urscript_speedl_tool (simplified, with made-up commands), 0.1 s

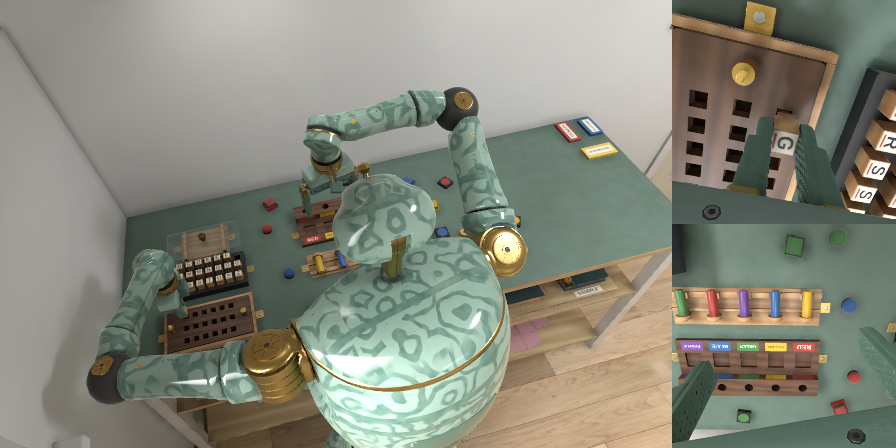R -64 820 742, 0 100 0, -89 0 -46, 110. L -488 1076 605, -1 100 0, -24 0 97, 18. Base. Camera 1140, -5 77 63, 100 6 0

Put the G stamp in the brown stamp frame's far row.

right: speedl(in_tool([0.000, 0.000, 0.000, 0.00, 0.00, 0.00]), a=5)
right: rq_move(0)
left: speedl(in_tool([0.005, 0.002, 0.064, 0.00, 0.00, 0.00]), a=5)
left: rq_move(229)
set_base([0.000, 0.000, 0.00])
